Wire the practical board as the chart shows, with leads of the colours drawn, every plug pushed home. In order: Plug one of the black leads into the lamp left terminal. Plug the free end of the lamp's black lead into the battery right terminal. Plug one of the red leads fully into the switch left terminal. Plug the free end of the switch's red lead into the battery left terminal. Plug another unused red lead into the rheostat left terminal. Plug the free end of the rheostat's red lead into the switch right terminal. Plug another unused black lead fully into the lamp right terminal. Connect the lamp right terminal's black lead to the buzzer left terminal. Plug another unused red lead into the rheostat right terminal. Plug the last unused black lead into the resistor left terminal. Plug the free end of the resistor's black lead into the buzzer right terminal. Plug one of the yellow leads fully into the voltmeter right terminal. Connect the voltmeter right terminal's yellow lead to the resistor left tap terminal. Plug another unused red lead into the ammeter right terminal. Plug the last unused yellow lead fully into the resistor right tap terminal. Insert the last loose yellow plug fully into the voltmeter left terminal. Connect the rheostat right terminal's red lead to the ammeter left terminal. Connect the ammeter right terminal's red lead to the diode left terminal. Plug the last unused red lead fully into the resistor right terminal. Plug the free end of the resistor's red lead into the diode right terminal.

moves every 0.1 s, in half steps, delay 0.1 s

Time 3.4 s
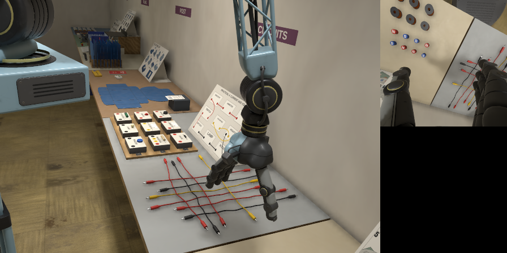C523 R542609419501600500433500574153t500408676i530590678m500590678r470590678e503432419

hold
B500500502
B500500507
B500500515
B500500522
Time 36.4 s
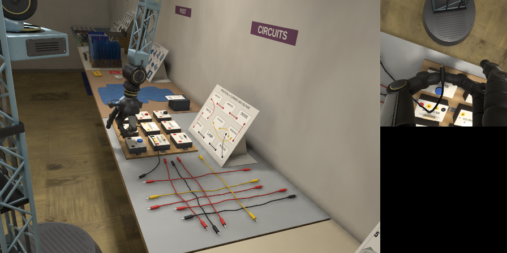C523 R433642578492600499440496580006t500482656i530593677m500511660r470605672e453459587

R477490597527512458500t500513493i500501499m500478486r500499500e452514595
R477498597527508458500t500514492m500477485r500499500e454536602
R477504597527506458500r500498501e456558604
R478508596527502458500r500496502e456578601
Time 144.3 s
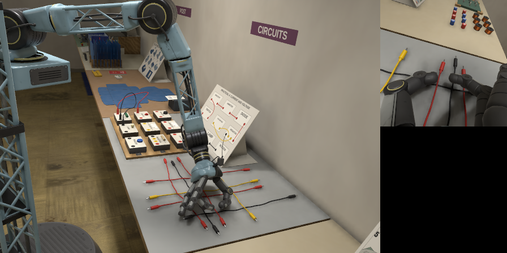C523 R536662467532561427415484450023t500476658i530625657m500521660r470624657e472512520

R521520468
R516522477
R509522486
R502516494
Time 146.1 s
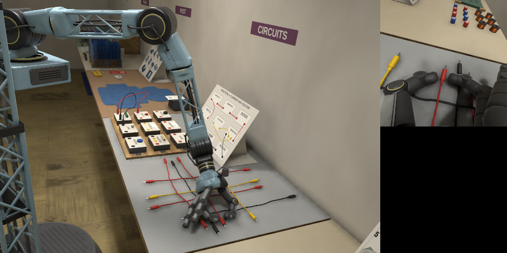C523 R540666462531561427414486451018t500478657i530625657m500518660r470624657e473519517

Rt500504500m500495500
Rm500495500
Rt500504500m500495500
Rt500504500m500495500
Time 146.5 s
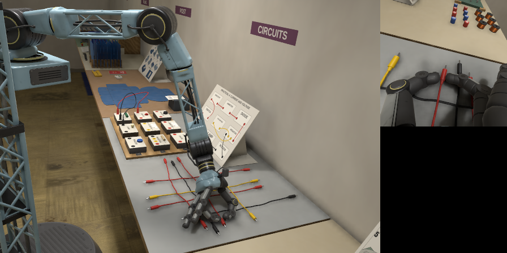C523 R540666462531561427414486452009t500481657i530625657m500513660r470624657e473519517

Rt500504500m500495500
Rt500502499m500496497
Rt500507496i500496503m500487491r500498502
Rt500513492i500493506m500479484r500495504
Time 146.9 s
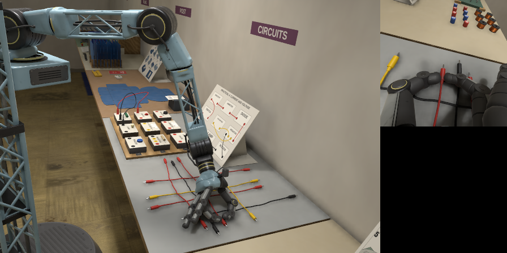C523 R540667462531561427414486452005t500482657i530624657m500510660r470624657e473519517

Rt500515492i500493506m500476483r500493506
Rt500516491i500492506m500475482r500492506
Ri500492506r500492506
Ri500492506r500492506
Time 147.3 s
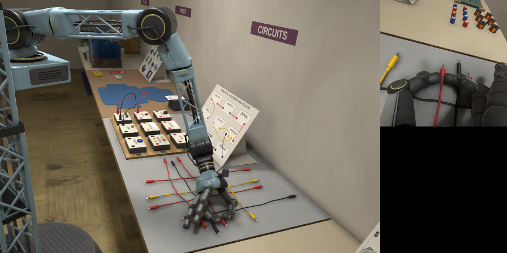C523 R539667462531561427414485452005t500483657i530615665m500510660r470621660e473519517

Ri500492505r500492506
R497504497i500492505
R496496499500498500500
R496480505500494497500i500493504m500474482r500492506
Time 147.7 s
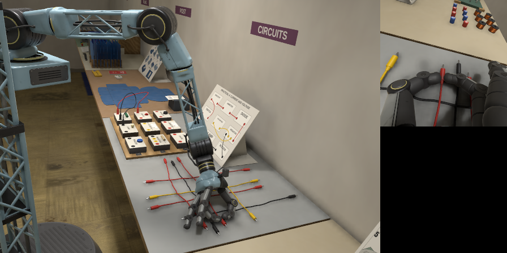C523 R539666462530561427414485452004t500483657i530606671m500510660r470618662e473518517

R493456515498486496500
R488436527498474493500t500514492i500495503m500476483r500492505
R484426538498466490500t500511494i500495502m500481487r500492505e487418523
R480426543499462489500t500508496i500496502m500486490r500492505
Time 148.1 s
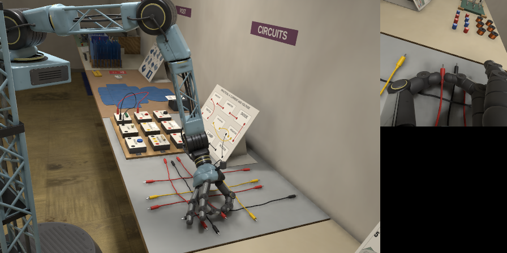C523 R537656466542559431421487441004t500483658i530600675m500510661r470609668e471505520

R480428546500460487500t500509495m500483488r500492504
R480430546502458488500t500511494i500498501m500481487r500492504
R481430549503456487500t500513493i500499500m500479485r500493504
R477422559501452486500t500514492m500477483
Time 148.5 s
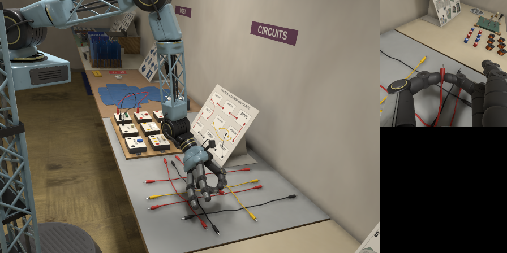C523 R534641476565555447441493420004t500483658i530596676m500510661r470599673e465489517

R474414569500448482500t500516490m500474481r500496502
R473412579499448479500i500499500
R473414586499452476500
R475416591496456473500
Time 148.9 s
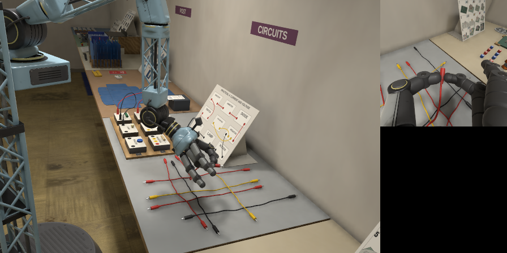C523 R529623492585545474472498404004t500483658i530595676m500510661r470594676e459476512

R475418593494458472500
R475420593497460472500
R476420592500460472500
R476418592501460470500
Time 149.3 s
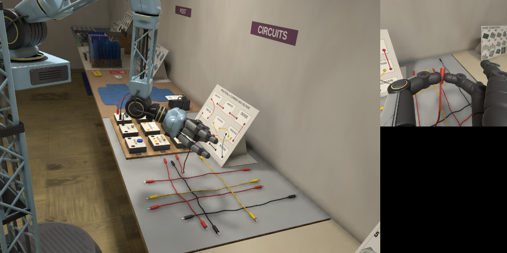C523 R523606513596529499500497400004t500483658i530594676m500510661r470594676e455470513

R476420592503460468500
R478420593505460468500
R479418592507458469500
R479418592510460472500
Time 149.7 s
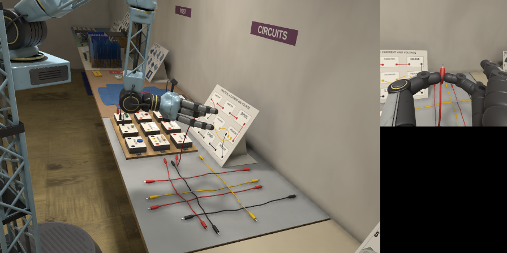C523 R518588533596509527527497404004t500483658i530594676m500510661r470594676e454467515

R477418590510460475500
R481414583510464475500
R485408571511468478500
R490402559510474482500
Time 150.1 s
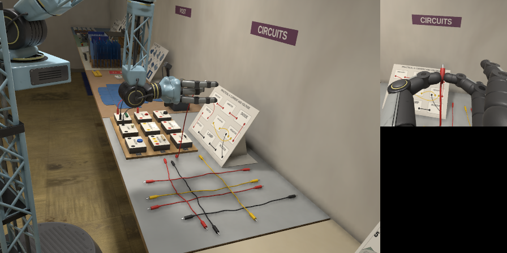C523 R513570552586491551551497414004t500483658i530594676m500510661r470594676e450460518

R492396550507478485500
R494402539506482489500t500515491m500476482
R496414530506486492500t500513492m500478484r500499501
R496438520505490494500t500512493i500499500m500480486e467464514
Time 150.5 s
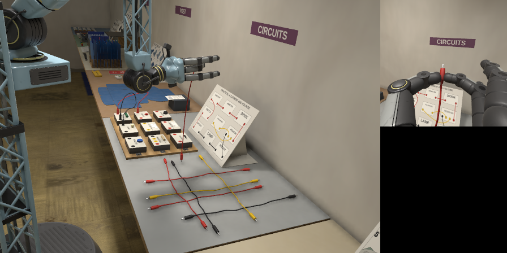C523 R511550562576481562563496422004t500483658i530594676m500510661r470594676e440447521

R499460514502492494500t500508495i500497501m500485490r500497501
R499480507t500507496i500499501m500487491r500499500
hold
Ri500501500r500502499
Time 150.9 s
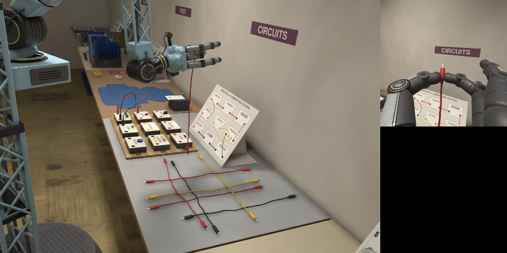C523 R510542565573478565566496425004t500483658i530593677m500510661r470592677e437444522

Ri500501499
hold
hold
hold
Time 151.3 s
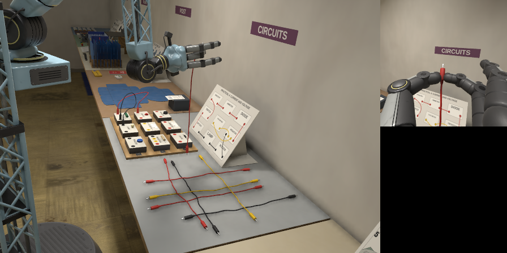C523 R510542565573478565566495425004t500483658i530593677m500510661r470593676e437444522

hold
R500498503
R499496507
R497492516500498500500
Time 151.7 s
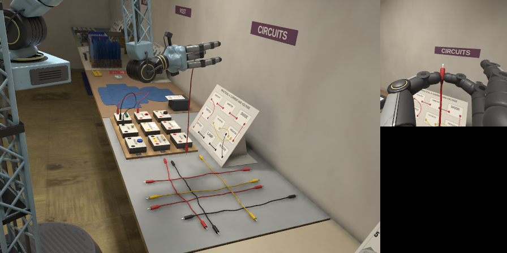C523 R510542565573478565566495425004t500483658i530594676m500510661r470593676e437444523

R496490527500496500500
R495486537500494500500
R496482549499492502500
R493478559499490502500
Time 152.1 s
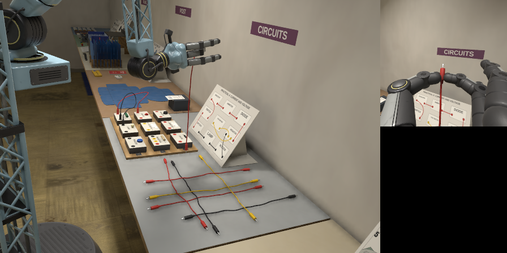C523 R509539571570478568568495427004t500483658i530594676m500510661r470593676e435442526

R490474572500490500500
R488474584500488500500
R488474594499488502500
R483474603499486502500
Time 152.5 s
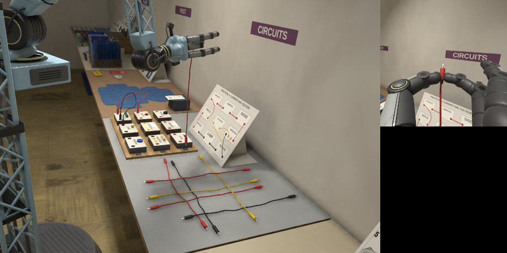C523 R507534587565478573574496433004t500483658i530594676m500510661r470593676e431438533

R478474614499486502500t500508496i500501500m500486491r500501500
R478478624499486502500
R477480629500486500500t500509495m500485490
R475484627500488500500t500511494m500482488
